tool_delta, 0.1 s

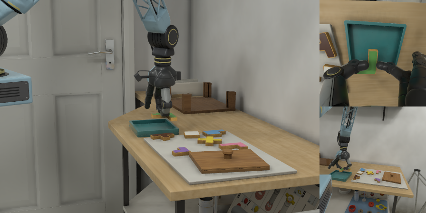R 6 377 1769, -2 100 6, -23 -6 97, 17, tips 0 -22 158, 30 112 167, 0 19 160, -30 112 167. Camera 438, 0 19 98, 100 1 0

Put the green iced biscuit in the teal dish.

R506496513500499499485t500501499i500501499m500497498r500501500
